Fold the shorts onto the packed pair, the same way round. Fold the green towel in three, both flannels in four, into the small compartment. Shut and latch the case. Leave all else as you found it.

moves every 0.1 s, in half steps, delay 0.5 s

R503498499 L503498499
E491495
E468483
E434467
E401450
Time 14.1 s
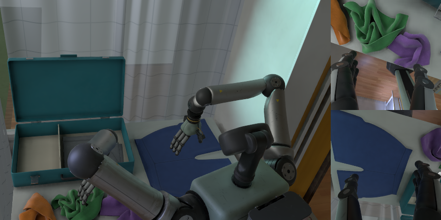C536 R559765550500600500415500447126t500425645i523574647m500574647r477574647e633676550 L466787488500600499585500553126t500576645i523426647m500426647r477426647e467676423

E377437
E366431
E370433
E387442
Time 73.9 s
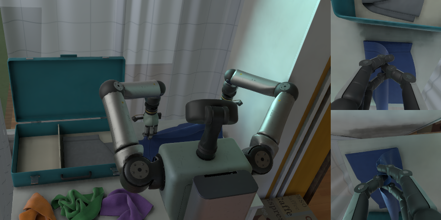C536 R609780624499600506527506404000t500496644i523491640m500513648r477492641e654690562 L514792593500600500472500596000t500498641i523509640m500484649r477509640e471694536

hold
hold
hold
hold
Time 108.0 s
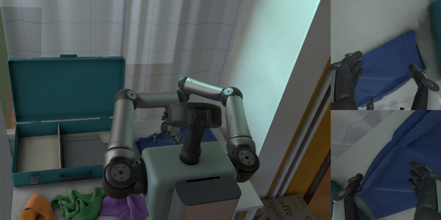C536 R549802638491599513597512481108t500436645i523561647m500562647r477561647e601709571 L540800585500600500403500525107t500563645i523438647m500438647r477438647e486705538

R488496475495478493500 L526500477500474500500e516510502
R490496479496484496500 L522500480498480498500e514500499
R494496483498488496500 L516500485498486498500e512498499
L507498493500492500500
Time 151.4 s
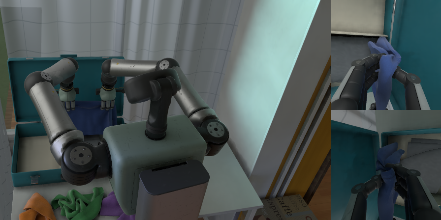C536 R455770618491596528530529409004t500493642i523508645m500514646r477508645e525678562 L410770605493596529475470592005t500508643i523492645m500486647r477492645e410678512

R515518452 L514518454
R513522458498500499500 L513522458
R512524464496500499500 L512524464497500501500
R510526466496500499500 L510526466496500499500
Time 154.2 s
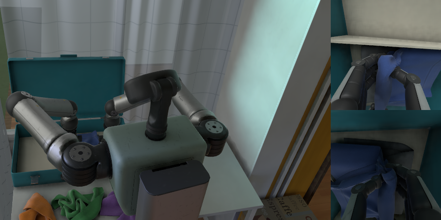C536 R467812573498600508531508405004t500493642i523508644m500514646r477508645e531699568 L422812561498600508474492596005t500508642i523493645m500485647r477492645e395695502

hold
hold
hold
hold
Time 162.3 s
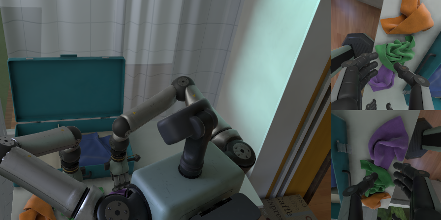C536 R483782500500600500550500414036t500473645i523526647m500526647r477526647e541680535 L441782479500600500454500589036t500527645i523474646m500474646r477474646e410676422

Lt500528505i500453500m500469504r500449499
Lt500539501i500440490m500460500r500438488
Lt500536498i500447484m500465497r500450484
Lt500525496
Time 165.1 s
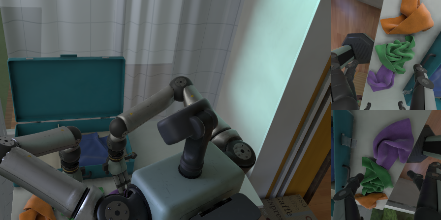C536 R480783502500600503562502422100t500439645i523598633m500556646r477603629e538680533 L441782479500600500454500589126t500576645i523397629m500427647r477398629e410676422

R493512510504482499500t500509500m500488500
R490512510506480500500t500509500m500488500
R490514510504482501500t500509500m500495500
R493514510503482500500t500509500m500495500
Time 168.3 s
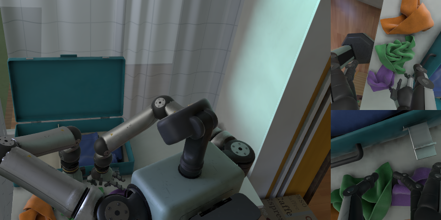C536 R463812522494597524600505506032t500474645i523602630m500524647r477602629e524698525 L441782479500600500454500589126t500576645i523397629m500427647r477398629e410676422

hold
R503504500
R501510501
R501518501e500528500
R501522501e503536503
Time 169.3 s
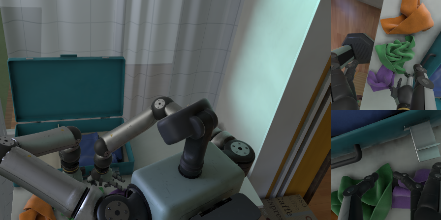C536 R463815523494597523600505506032t500474645i523602630m500524647r477602629e524700525 L441782479500600500454500589126t500576645i523397629m500427647r477398629e410676422

R503508503500500500500
R503504500
hold
hold
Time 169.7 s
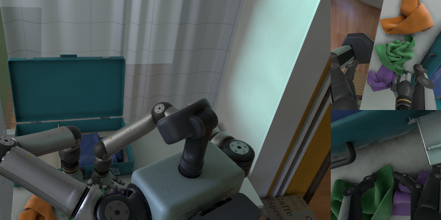C536 R463820523494597523600505506032t500474645i523602630m500524647r477602629e525707525 L441782479500600500454500589126t500576645i523397629m500427647r477398629e410676422

Rr500501500
Rt500500501
hold
hold
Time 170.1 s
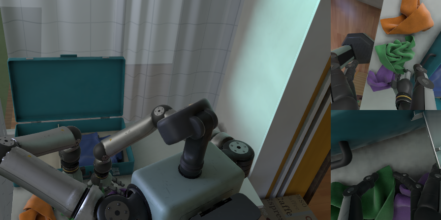C536 R463823523494597523600505506032t500474645i523602630m500523646r477602629e525709525 L441782479500600500454500589126t500576645i523397629m500427647r477398629e410676422

hold
Rm500501501
Rr500502498
hold
Rt500503499m500498499r500501499
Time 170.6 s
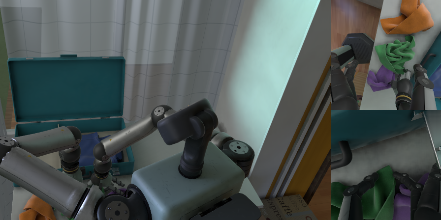C536 R463823523494597523600505506032t500474645i523602630m500523646r477603629e525709525 L441782479500600500454500589126t500576645i523397629m500427647r477398629e410676422

Rt500507498i500499500m500492498r500499501
Rt500510497i500496504m500487496r500495504
Rt500509497i500493506m500488496r500492506
Rt500512496i500494505m500484494
Rt500508498i500494505m500490497r500494505
R501500499t500504500i500494504m500497500r500494505
Rt500500501m500502502
Rt500500502m500503503r500494505
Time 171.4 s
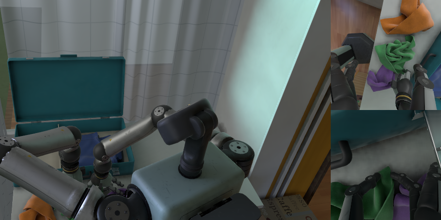C536 R463823523494597523600505506017t500480643i523598633m500515644r477600631e525709525 L441782479500600500454500589126t500576645i523397629m500427647r477398629e410676422

Rt500499501i500498501m500504502r500495503
Rt500499501i500500499m500504502r500497503
R500502500t500497501i500506496m500505501r500503498
Rt500495502i500512491m500506502r500507494
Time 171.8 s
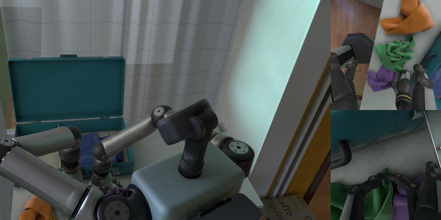C536 R463823523494597523600504506003t500486642i523591639m500508642r477597634e524710525 L441782479500600500454500589126t500576645i523397629m500427647r477398629e410676422

R500500500t500494502i500512491m500506502
Rt500494502i500509493r500505495
Rt500493502r500504496
R503502500t500496501m500500501r500502498
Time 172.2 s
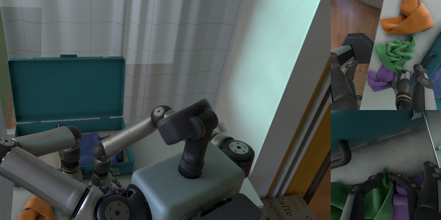C536 R463823523495597523600504506008t500486643i523588640m500512645r477595635e524709524 L441782479500600500454500589126t500576645i523397629m500427647r477398629e410676422

Rt500497501
R501502499t500500501r500499501
Rt500508497i500498502m500488495r500497503
R501502499t500516494i500495504m500476489r500495505
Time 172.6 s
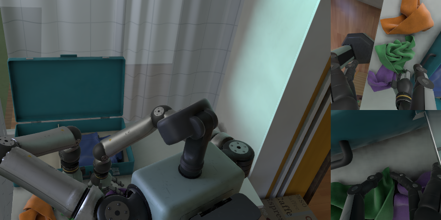C536 R463823523494597523600505506016t500483644i523601630m500517646r477602630e524710524 L441782479500600500454500589126t500576645i523397629m500427647r477398629e410676422

Rt500520491i500494505m500472485r500494505
Rt500522489i500494505m500472483r500494505
Rt500520490i500494505m500474484r500494505
R503500500t500523488i500494505m500470481r500494505
Ri500493505r500494505
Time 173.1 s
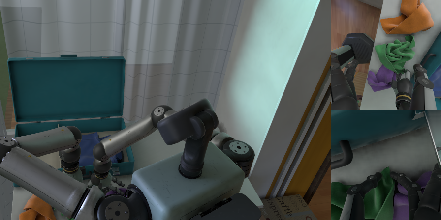C536 R462823523494597523600505506015t500482645i523603629m500515646r477603629e524710524 L441782479500600500454500589126t500576645i523397629m500427647r477398629e410676422

Rr500493505
R500502500r500492506
Ri500497502
Ri500496502
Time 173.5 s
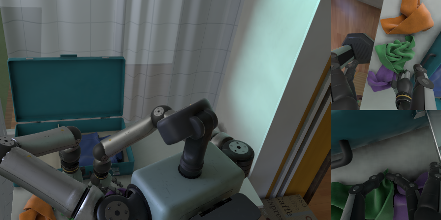C536 R463823523494597523600505506001t500488643i523596635m500507643r477598633e524710524 L441782479500600500454500589126t500576645i523397629m500427647r477398629e410676422

R501500499
Rr500493505
Ri500496502
Ri500496502
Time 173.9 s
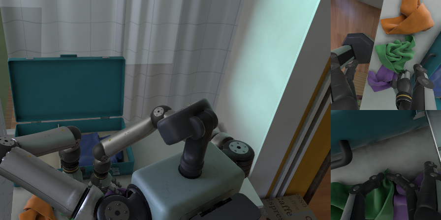C536 R462823523495597523600504506001t500488643i523589640m500507643r477596635e524710524 L441782479500600500454500589126t500576645i523397629m500427647r477398629e410676422

Ri500496502
Ri500496502
hold
R499494496499502504500i500497501 L501498499t500496500m500503500
R496482490499506504500 L501496496t500493500m500506500
R492466483497510506500 L500494492t500490500m500509500
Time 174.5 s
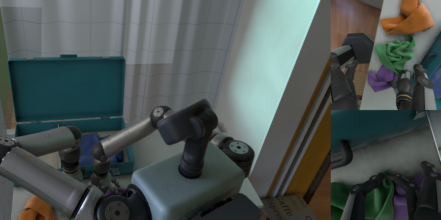C536 R463823523495597523600504506001t500488643i523583643m500507643r477595636e524710524 L441782479500600500454500589126t500576645i523397629m500427647r477398629e410676422

R487450476496514507500t500520489i500499500m500472483 L499494487t500489500m500510500
R489438474496520507500t500515494i500497501m500480490r500497502 L499492484t500490500m500510500
R493436476494522506500t500509497i500497501m500488495r500497502 L500492483t500492499m500510499
R496436479494524503500i500499501r500498501 L500492486t500494499m500510499
R499438482494528503500r500500499 L499492487t500494500m500510500
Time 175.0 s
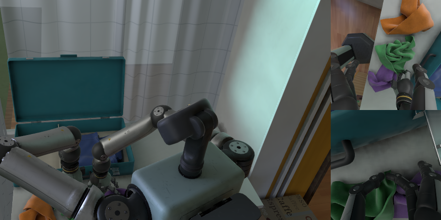C536 R462821522495597523600504504000t500489643i523578645m500507643r477591638e524709524 L441782479500600500454500589125t500572645i523397629m500430647r477398629e410676421

R499436482493530504500i500501500r500501499 L499492484t500494500m500511500
R502434482493528504500t500510496m500486494r500498501e503454500 L500492483t500493500m500511500
R503432483494528503500i500501499r500495503e499438493 L500492483t500492500m500511500
R503434486494528503500e496436487 L500492486t500491500m500505500
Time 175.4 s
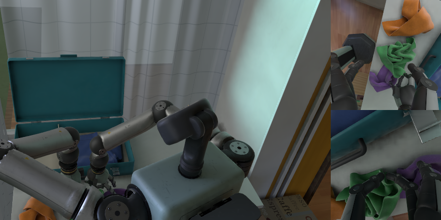C536 R459809517493598520599509491002t500488643i523576646m500507644r477588641e525703525 L440781476500600500454500589101t500561645i523397629m500442647r477398629e409675418

R503432489494528503500e503432489 L500494486t500491500m500504500
R504432493496524504500e507442493 L500494489t500491500
R504434496497520503500t500511496e510448493 L500494489500498500500t500496500m500501500
R504432499497516503500e509446489 L500494489500496500500t500496500i500502502m500512499r500502502
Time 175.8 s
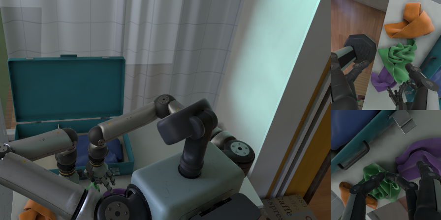C536 R459796513494598516595511469002t500488644i523576646m500508644r477587641e525696526 L439780473500600500454500589083t500555645i523397629m500455647r477398629e408675414

R506434497499514501500m500485493e510450487 L500496489500496500500t500500499i500501500m500501500r500499500
R503432497499514501500e510448485 L500494489500496500500t500497500i500501500
R503430497499514501500t500511495e510446482 L501494490t500497500i500499499
R506432497499514501500e511456486 L501494490500496500500
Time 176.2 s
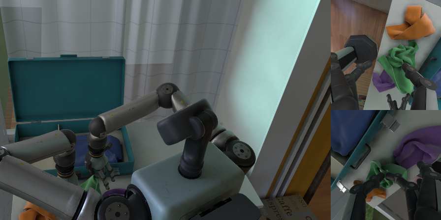C536 R459782510495599514586512451002t500488644i523577645m500508644r477582644e526682524 L439779470500600500454500589067t500546645i523397629m500461647r477398629e407674411

R507432499500516503500e516454485 L501496490
R507430499500516503500e514448477 L503496492499496501500
R507428499499514501500e514452477 L501494493499496501500t500499500
R507432499499514501500e516454476 L501494493500496500500
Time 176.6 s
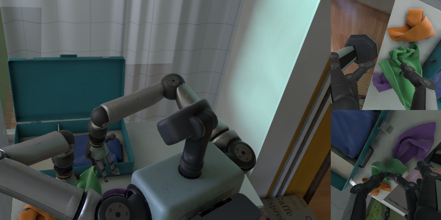C536 R459767510495599513580512441002t500489644i523577645m500508645r477582644e529669522 L438778467500600500452500588061t500543645i523399630m500465646r477397629e407675408

R507430501499514501500e519454473 L500496492
R508428500499516501500e517460478 L501496490500498500500
R510434501499514501500e516466479 L503496492500496500500
R510438501500512503500e516462473
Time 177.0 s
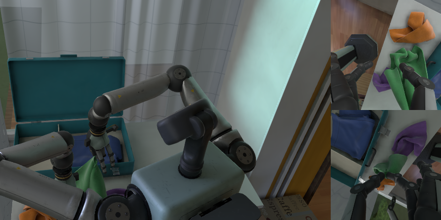C536 R460752509495599514572513432002t500489644i523577645m500508645r477582644e533658518 L438777466500600500449500586061t500541645i523397629m500462647r477398630e407674407

R508450500500510503500e513468476 L503498497500498500500
R508460500500508500500
R507474501500506500500 L503498497500498500500
hold
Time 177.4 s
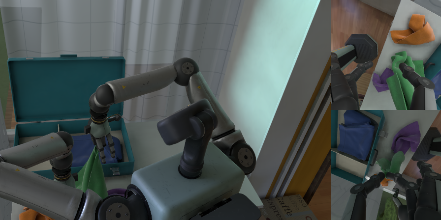C536 R461738509495599513564513425002t500489644i523577645m500508645r477582644e537648513 L438776464500600500448500585060t500540645i523397629m500462647r477398630e406674405

R504498499
hold
hold
hold
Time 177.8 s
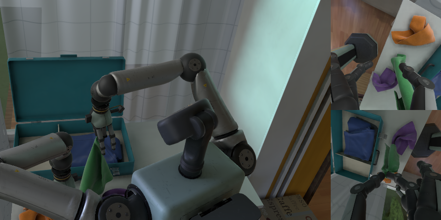C536 R462727509495599513559514420002t500489644i523577645m500508645r477582644e541641509 L438776463500600500446500584060t500540645i523397629m500462647r477398630e406674404

hold
hold
hold
hold
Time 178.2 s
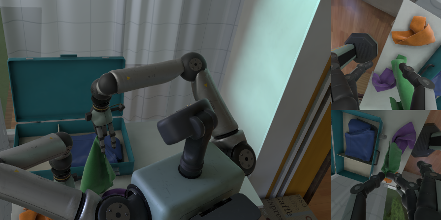C536 R462725510495599514557514419002t500489644i523577645m500508645r477582644e541641508 L438776463501600500445500584060t500540645i523397629m500462647r477398630e406675404

R503494500 L503494500
R503486500e496490499 L503486500e501486504
R504472499e496476499 L503474500e501472504
R504460499e496464499 L503460500e500462503
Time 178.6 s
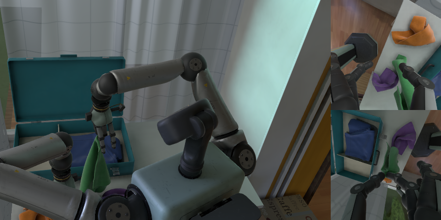C536 R462725509495599514557514419002t500489644i523577645m500508645r477582644e541641508 L438776463501600500445500584060t500540645i523397629m500462647r477398630e406674404

R504452499e497460497 L504450499e500458500
R504448499e497458497 L504446499e500456500
R504450499e497458497 L501452499e501458501
R503454500e496460499 L501456499e500458503
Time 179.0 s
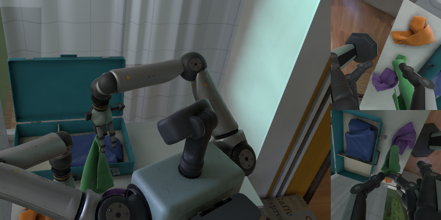C536 R462724510495599514557514419002t500489644i523577645m500508645r477582644e541640508 L438775463501600500445501584060t500540645i523397629m500462647r477398630e406673404

R503458500e496460499 L503458500e500460506
R503458500e496460499 L503456500e500458506
R504456499e497460500 L504456499e500460503
R504456499e497462500 L504458499e500460503
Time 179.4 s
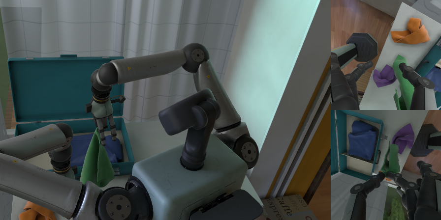C536 R462714509495599514557514419002t500489644i523577645m500508645r477582644e541631508 L438765463500600500445500584060t500540645i523397629m500462647r477398630e407664403

R504458499e497462500 L504458499e500460503
R504456499e496462499 L503456500e500460503
R506460500e496462499 L503458500e499462504
R503460500e496462499 L503460500e499460504
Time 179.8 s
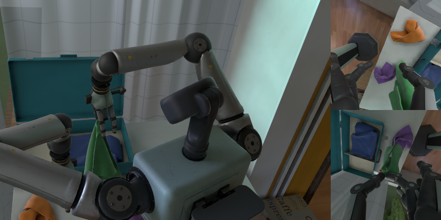C536 R462705510495599514557514419002t500489644i523577645m500508645r477582644e541621507 L437756463500600500445500584060t500540645i523397629m500462647r477398630e407655403

R503458500e494462500 L504458499e500460503
R504460499e496462501 L504460499e499460504
R504468499e494466506 L504468499e499464507
R504482499e494480503 L503482500e499478507
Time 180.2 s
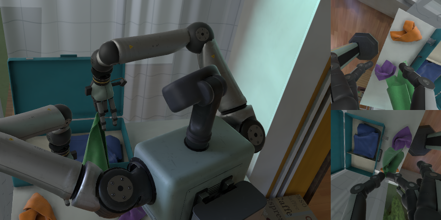C536 R462696509495599514557514419001t500489644i523577645m500508645r477582644e541612507 L438747463500600500445500584060t500540645i523397629m500462647r477398630e407646403

hold
hold
hold
hold
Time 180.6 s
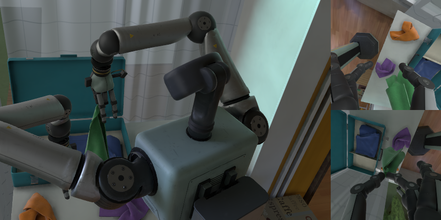C536 R462687509495599514557514419001t500489644i523577645m500508645r477582644e541603508 L438738463501600500445500584060t500540645i523397629m500462647r477398630e407637403

hold
hold
hold
hold
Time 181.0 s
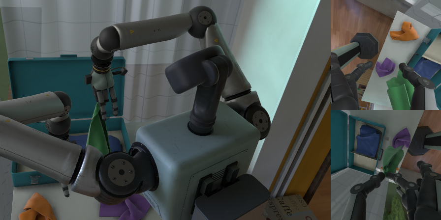C536 R462686509495599514557514419001t500489644i523577645m500508645r477582644e541601508 L438736463501600500445500584060t500540645i523397629m500462647r477398630e406634404

hold
hold
hold
hold
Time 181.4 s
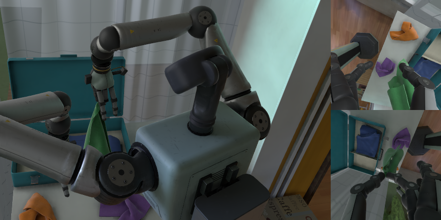C536 R462685509495599514557514419001t500489644i523577645m500508645r477582644e541601508 L438736463501600500445500584060t500540645i523397629m500462647r477398630e406634404

hold
hold
hold
hold
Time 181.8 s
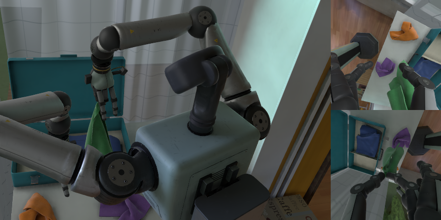C536 R462685509495599514557514419002t500489644i523577645m500508645r477582644e541601508 L437736463501600500445500584060t500540645i523397629m500462647r477398630e406634404

hold
hold
hold
hold
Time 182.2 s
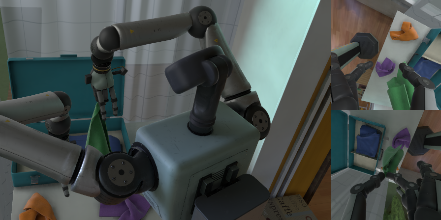C536 R462685509495599514557514419001t500489644i523577645m500508645r477582644e541601508 L438736463501600500445500584060t500540645i523397629m500462647r477398630e406634404

hold
hold
hold
hold
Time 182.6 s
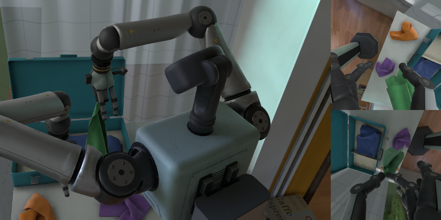C536 R462685509495599514557514419001t500489644i523577645m500508645r477582644e541601508 L438736463501600500445500584060t500540645i523397629m500462647r477398630e406634404

hold
hold
hold
hold
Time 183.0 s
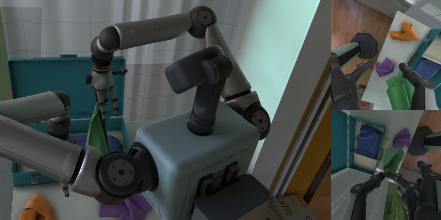C536 R462685509495599514557514419001t500489644i523577645m500508645r477582644e541601508 L438736463501600500445500584060t500540645i523397629m500462647r477398630e406634404

hold
hold
hold
hold
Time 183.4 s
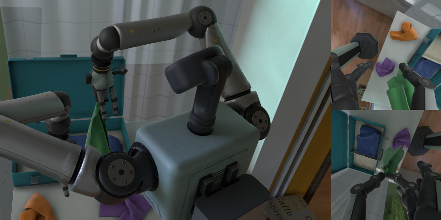C536 R462685509495599514557514419001t500489644i523577645m500508645r477582644e541601508 L438736463501600500445500584060t500540645i523397629m500462647r477398630e406634404

hold
hold
hold
hold
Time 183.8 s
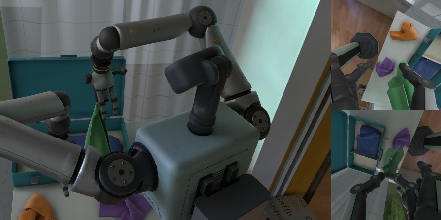C536 R462685509495599514557514419001t500489644i523577645m500508645r477582644e541601508 L438736463501600500445500584060t500540645i523397629m500462647r477398630e406634404

hold
hold
hold
hold
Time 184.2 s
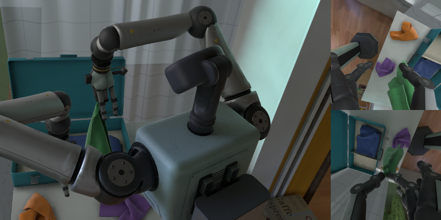C536 R462685509495599514557514419001t500489644i523577645m500508645r477582644e541601508 L438736463501600500445500584060t500540645i523397629m500462647r477398630e406634404

hold
hold
B500499499
B499494489
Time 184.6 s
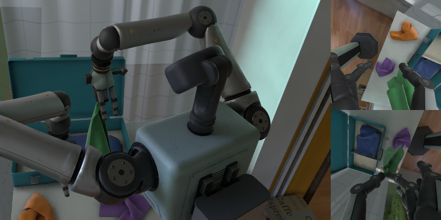C536 R462685509495599514557514419001t500489644i523577645m500508645r477582644e541601508 L438736463501600500445500584060t500540645i523397629m500462647r477398630e406634404

R506498500 B498485473
B496475457
B495468445
B494463436
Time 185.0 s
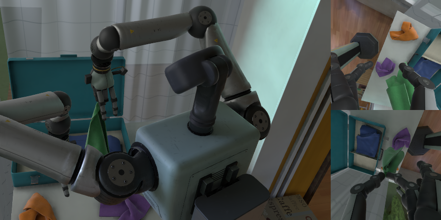C536 R462685509495599514557514419001t500489644i523577645m500508645r477582644e541601508 L438736463501600500445500584060t500540645i523397629m500462647r477398630e406634404

R512496502499500502500 B494462435
B494463437
L495498490502500501500 B495470447
R491498488 B496478459
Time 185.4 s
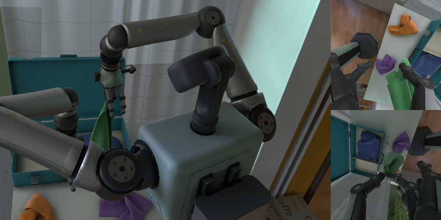C536 R473685517497599514551514415001t500489644i523577645m500508645r477582644e554600511 L445737473501600500451500587060t500540645i523397629m500462647r477398630e411634417

B498487475
hold
hold
hold
